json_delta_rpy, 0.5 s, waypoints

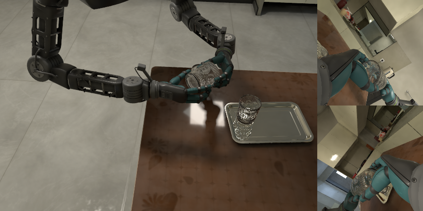R 472 -17 970, 9 100 0, 100 -9 1, 92, tips 16 -6 125, 21 100 126, 4 101 126, -13 100 122. L 472 39 971, -9 -100 2, -100 9 0, 71, tips 14 -5 125, 21 -91 125, 3 -92 125, -13 -85 122. Base. Camera 950 -602 1623, -53 45 -72, 65 76 0

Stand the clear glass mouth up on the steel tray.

{"right": {"position": {"x": -18.6, "y": -35.8, "z": -8.7}, "rotation": {"roll": -12.6, "pitch": -3.4, "yaw": 5.3}, "thumb": {"thumb_x": -0.1, "thumb_y": 0.2, "thumb_z": -0.3}, "index": {"index_x": 0.0, "index_y": -0.1, "index_z": 0.0}, "middle": {"middle_x": -0.3, "middle_y": -1.3, "middle_z": -0.1}, "ring": {"ring_x": 0.1, "ring_y": 0.3, "ring_z": 0.0}}, "left": {"position": {"x": 28.9, "y": 55.2, "z": -2.6}, "rotation": {"roll": 13.8, "pitch": -2.6, "yaw": -1.8}, "grip": 0.59, "thumb": {"thumb_x": 3.0, "thumb_y": -28.3, "thumb_z": -2.9}, "index": {"index_x": -0.5, "index_y": 18.6, "index_z": 0.1}, "middle": {"middle_x": 0.6, "middle_y": 9.5, "middle_z": -0.7}, "ring": {"ring_x": 0.2, "ring_y": 2.6, "ring_z": -0.1}}, "base": {"forward": -0.1, "left": -0.1, "turn_left": 0.0}}
